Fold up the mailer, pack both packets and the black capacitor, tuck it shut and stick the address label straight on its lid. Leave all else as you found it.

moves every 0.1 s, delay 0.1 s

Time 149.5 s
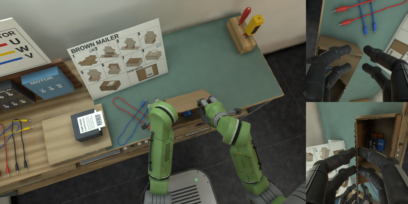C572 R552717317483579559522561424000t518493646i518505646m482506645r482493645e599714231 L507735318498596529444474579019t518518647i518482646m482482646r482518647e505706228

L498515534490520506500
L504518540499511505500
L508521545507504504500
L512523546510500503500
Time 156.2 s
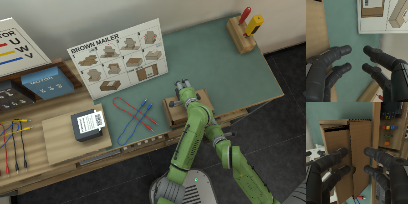C572 R561751306482574565519568429025t518478647i518519647m482520646r482480646e619721206 L533748350480562576484422560019t518518647i518483646m482483647r482518647e515717233

R537476522484500496500t500502500i500500501m500500501r500500501 L505503479514500503500
R531478528481499497500t500494502i500508502m500508502r500493502 L503504481511500503500i500494501
R519482536477498500500t500487502i500516502m500515502r500485502 L502506485507500502500i500493501m500495501
R505485543473497502500t500487500i500514500m500514500r500486500 L502507489504500501500i500492502m500494502
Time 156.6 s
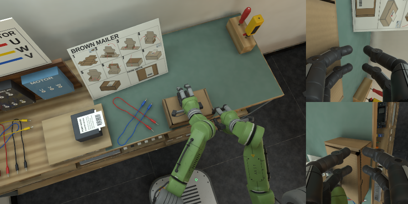C572 R575743315484587547522549416023t518480647i518519646m482519646r482481646e603722215 L535747343477548585487412546017t518518647i518485646m482485645r482518647e513722223

R495487546472496504500m500509500 L501507493
R489489544473496505500i500505500m500505500r500495500 Li500491502m500493502
R488492541475497505500 L496498492499495500500i500490502m500492502
R487493539476497505500 L490490484497489500500
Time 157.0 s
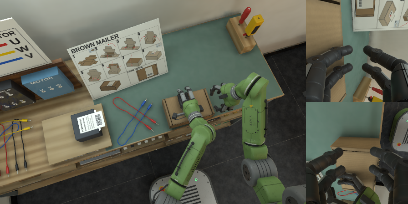C572 R572739333477597509526515405045t518469646i518530646m482530646r482469646e596712253 L536747341477546586488411544017t518518647i518485646m482485646r482518647e512723220

R489494535478497504500 L484482478496485500500i500491502m500493502
R493495520486498503500 L476477477496481501500i500499501m500500501
R497498506 L468479477497478502500i500505499m500504499
L458485479499476503500i500506499
